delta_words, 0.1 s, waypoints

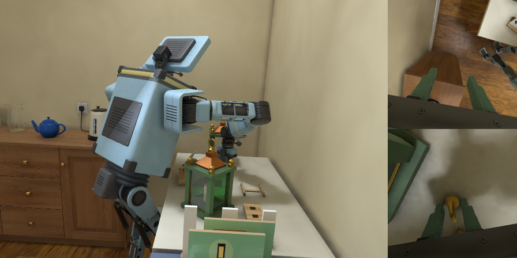R 214 589 1533, 0 100 0, 71 0 -71, 30. L -167 231 1981, 0 100 0, 0 0 -100, 55. Base. Camera 622, 1 24 97, 100 -5 0

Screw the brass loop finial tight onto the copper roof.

R down 3 tipaway 0 L right 0 tipaway 0 B500500500
